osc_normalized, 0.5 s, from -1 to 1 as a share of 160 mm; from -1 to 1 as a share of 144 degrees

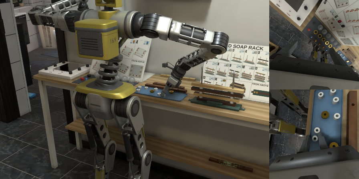R 261 -176 27, -15 54 -83, 96 26 0, 28. L 320 380 315, 0 0 -100, 48 -88 0, 110. Base. Camera -1189 -851 670, 80 47 -36, 50 -87 -4

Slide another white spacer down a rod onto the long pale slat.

[0.000, 0.001, -0.002, 0.000, 0.000, 0.000, 0.73, 0.000, 0.000, 0.000, 0.000, 0.000, 0.000, -1.00, 0.000, 0.000, 0.000]
